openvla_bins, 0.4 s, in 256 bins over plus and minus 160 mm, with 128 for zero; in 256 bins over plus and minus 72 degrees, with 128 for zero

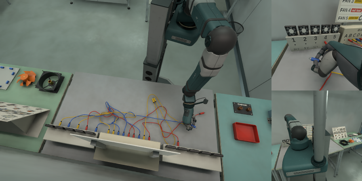R 354 226 870, 50 71 50, -64 69 -34, 1, tips 17 34 106, 19 56 108, 7 45 63. Base. Camera 943, -1 -44 -90

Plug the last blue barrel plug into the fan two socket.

152 153 115 128 126 124 1 128 128 128 128 128 128 128 128 128 128 128 128
